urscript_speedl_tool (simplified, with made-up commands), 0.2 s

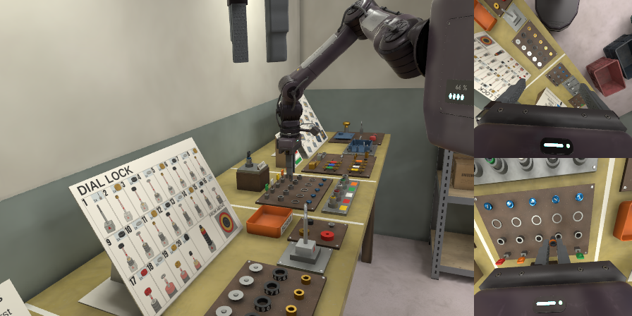R 164 386 1160, 0 100 0, -44 0 -90, 14. L 24 -4 448, 0 100 0, 31 0 -95, 110. Base. Camera 471, -2 27 96, 100 6 0

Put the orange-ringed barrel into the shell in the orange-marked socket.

right: speedl(in_tool([0.151, -0.143, -0.029, 0.00, 0.00, 0.00]), a=5)
right: rq_move(254)
left: speedl(in_tool([0.002, 0.001, -0.001, 0.00, 0.00, 0.00]), a=5)
left: rq_move(0)
set_base([0.000, 0.000, 0.00])
